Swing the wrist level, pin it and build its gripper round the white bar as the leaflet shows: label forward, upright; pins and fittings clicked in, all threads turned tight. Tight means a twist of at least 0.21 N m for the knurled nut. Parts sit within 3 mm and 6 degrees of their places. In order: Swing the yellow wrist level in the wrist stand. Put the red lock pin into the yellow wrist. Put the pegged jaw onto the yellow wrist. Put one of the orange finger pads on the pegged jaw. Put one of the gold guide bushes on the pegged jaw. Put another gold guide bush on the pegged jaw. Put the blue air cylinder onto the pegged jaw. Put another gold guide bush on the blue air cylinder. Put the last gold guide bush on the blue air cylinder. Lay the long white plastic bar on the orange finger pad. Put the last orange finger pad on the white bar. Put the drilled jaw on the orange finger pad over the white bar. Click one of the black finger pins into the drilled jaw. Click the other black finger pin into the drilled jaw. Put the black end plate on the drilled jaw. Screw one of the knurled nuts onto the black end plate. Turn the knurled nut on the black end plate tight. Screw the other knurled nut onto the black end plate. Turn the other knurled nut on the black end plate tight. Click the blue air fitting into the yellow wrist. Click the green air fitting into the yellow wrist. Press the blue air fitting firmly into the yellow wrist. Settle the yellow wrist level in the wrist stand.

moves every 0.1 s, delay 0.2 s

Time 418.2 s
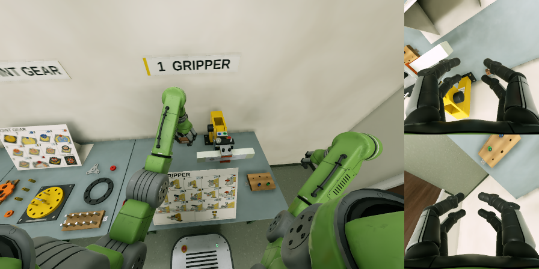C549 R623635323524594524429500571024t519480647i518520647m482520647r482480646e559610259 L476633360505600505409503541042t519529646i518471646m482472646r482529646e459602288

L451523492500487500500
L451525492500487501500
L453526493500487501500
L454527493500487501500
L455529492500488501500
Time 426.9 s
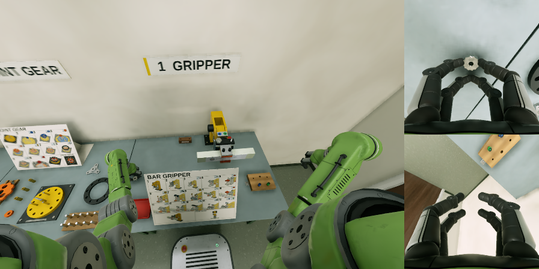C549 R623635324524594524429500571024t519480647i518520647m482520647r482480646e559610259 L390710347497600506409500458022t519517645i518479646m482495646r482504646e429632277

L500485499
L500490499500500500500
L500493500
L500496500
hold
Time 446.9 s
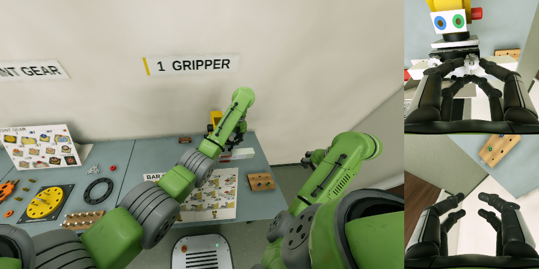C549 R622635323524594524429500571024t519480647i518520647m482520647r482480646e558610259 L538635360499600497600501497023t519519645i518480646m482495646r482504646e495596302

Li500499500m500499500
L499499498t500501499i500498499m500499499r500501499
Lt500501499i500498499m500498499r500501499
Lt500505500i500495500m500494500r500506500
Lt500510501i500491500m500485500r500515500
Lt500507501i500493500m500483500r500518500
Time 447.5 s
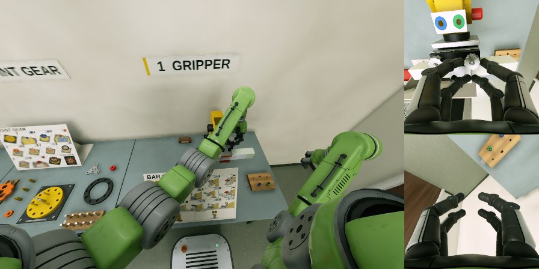C549 R622635323524594524429500571024t519480647i518520647m482520647r482480646e558610259 L538635360499600497600501498029t519522645i518478646m482492646r482507646e495596302

Lt500503500i500497500m500487500r500514500
L499498498500498499500t500498500i500502500
L500495499500487499500t500497500m500497500
L502492499500473499500
Re501499501 L505491500500458499500m500499500e502496502
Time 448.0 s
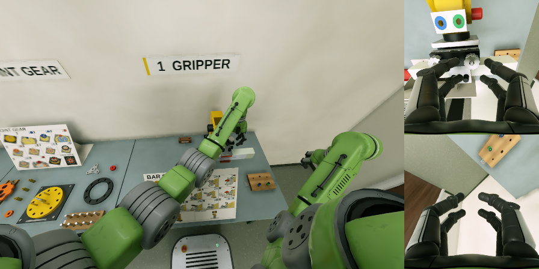C549 R622635323524594524429500571024t519480647i518520647m482520647r482480646e558610259 L538635360500600497600500499043t519530646i518471646m482475646r482526646e495596302

L506491500500448498500
L505493502501442498500
L504497504500441498500
L503498506500441498500
L501498507500441498500
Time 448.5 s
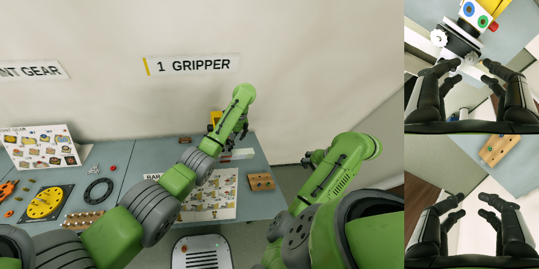C549 R622635323524594524429500571024t519480647i518520647m482520647r482480646e558610259 L541632361504600499572498570039t519528646i518473646m482473646r482527646e495595303

L499499506501442498500
L498499506501442498500
L496499506500441498500
L494499506500441498500
L493499504501442498500
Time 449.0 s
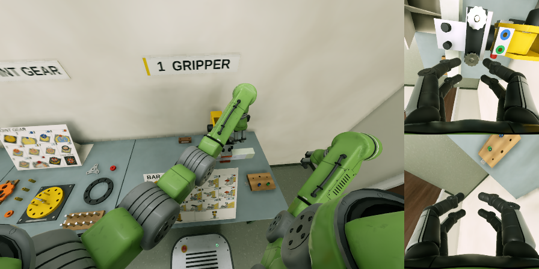C549 R622635323524594524429500571024t519480647i518520647m482520647r482480646e558610259 L543631365506600505472497596039t519528646i518473646m482473646r482527646e495593302

L492499503501442498500e500499499
L491499501500441498500e500499500
L490499500500441498500
L491499498500441498500
L491499496500441498500
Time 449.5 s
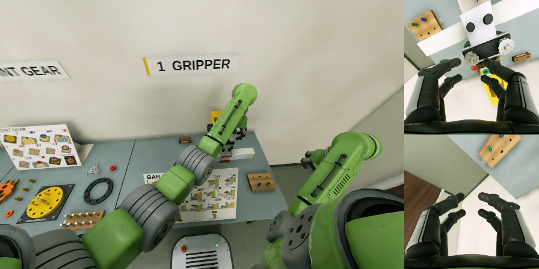C549 R622635323524594524429500571024t519480647i518520647m482520647r482480646e558610259 L539631368501599510402499520039t519528646i518473646m482473646r482527646e495592302

L492498494501441498500
L492499493501441498500e499494500
L494499492500441498500
L495500491500442498500
L497500490500442498500
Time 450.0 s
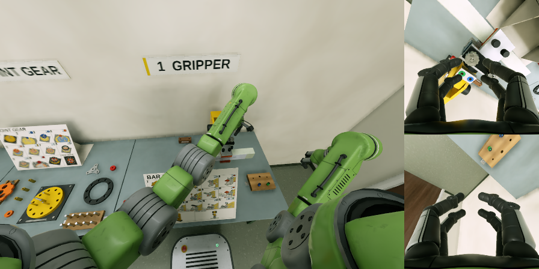C549 R622635323524594524429500571024t519480647i518520647m482520647r482480646e558610259 L535631367495600508436503423039t519528646i518473646m482473646r482527646e494589301

L499499490500441498500
L501499490500441498500e499488500
L502499491501441498500
L504503492500441498500e499493500
L505506493500443498500e500498501
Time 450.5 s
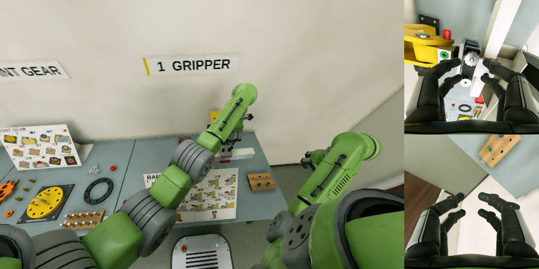C549 R622635323524594524429500571024t519480647i518520647m482520647r482480646e558610259 L534631362493600501538503408039t519528646i518473646m482473646r482527646e494582300

Re501501501 L504508495500452498500e500499500
L503508497500464499500
L501504498501480499500
hold
hold
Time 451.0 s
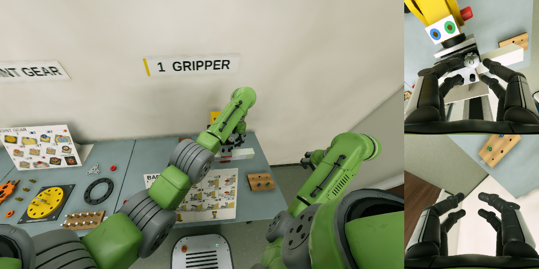C549 R622635323524594524429500571024t519480647i518520647m482520647r482480646e558611259 L537635360498600496597501475039t519528646i518473646m482473646r482527646e493581300

hold
L499500499500500500500
hold
hold
hold
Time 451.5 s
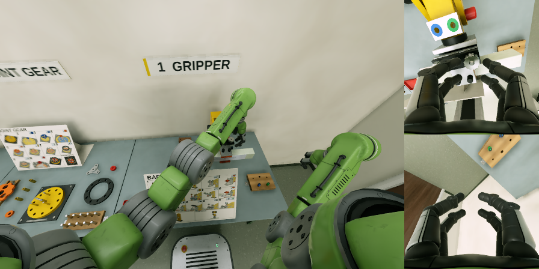C549 R622635323524594524429500571024t519480647i518520647m482520647r482480646e558611259 L538636360498600497598501481039t519528646i518473646m482473646r482527646e493581299

hold
L499499499t500499500i500501500m500502500r500498500
Lt500496500i500504500m500504500r500496500
Lm500504500r500496500
Lt500497500m500504500r500496500
Lt500497501i500503501m500504501r500496501
Lt500497501i500503501m500504501r500496501
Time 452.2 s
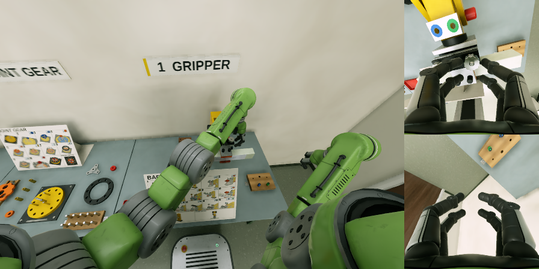C549 R622635323524594524429500571024t519480647i518520647m482520647r482480646e558611259 L538636360498600497598501480032t519524646i518476646m482477646r482523646e493581299

Lt500496500i500504500m500505500r500495500
Lt500499500i500505500m500506500r500494500
L498499499i500501500m500506500r500494500
Lm500506500r500494500
Lm500506500r500494500
